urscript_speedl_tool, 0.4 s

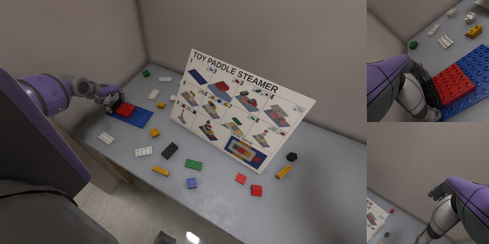R 381 14 203, 0 100 0, 50 0 87, 96, tips 15 -12 123, 21 106 124, 4 106 125, -13 107 122. L -302 579 502, -3 100 0, -41 -1 -91, 63, tips 15 -7 124, 24 -85 126, 6 -85 125, -10 -43 56. Base. Head 30 55. Camera 613, 0 82 57, 100 0 0

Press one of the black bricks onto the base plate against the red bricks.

speedl(in_tool([0.000, 0.000, 0.000, 0.00, 0.00, 0.00]), a=5) # right
rq_move(0) # right
set_thumb([0.000, 0.000, 0.000]) # right
set_index([0.000, 0.000, 0.000]) # right
set_middle([0.000, 0.000, 0.000]) # right
set_ring([0.000, 0.000, 0.000]) # right
speedl(in_tool([0.000, 0.001, -0.028, 0.00, 0.00, 0.00]), a=5) # left
rq_move(70) # left
set_thumb([0.000, 0.006, 0.000]) # left
set_index([0.000, -0.007, 0.000]) # left
set_middle([0.000, -0.005, 0.003]) # left
set_ring([0.000, 0.003, 0.012]) # left
set_base([0.000, 0.000, 0.000])
set_head([0.00, 0.00])
